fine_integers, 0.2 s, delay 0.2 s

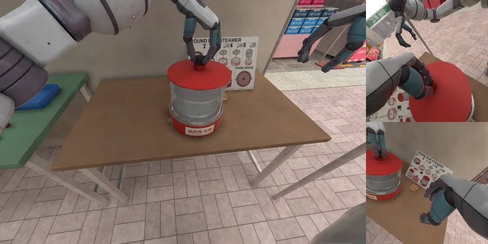R 496 -581 317, 1 17 -98, 100 -8 0, 54, tips 21 21 153, 34 95 155, 9 96 154. L 685 -267 306, 1 -1 -100, 56 83 -1, 22, tips 22 -36 153, 34 -79 154, 8 -79 154. Base. Camera 253 -30 490, 64 -25 -73, -37 -93 0
49645,-58111,31667,-22143,-20455,-1898,5444,2100,2058,15315,3355,9526,15460,902,9559,15421,68536,-26661,30649,9227,29931,-154,2212,2153,-3643,15321,3370,-7910,15435,814,-7879,15378,0,0,0

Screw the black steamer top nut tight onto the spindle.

49573,-58088,31703,-22140,-20456,-1918,5510,2101,2040,15316,3353,9605,15459,889,9619,15423,68489,-26724,30652,9356,29899,-112,754,2245,-5279,14878,3270,-7325,15270,821,-7319,15160,-6,-11,-2
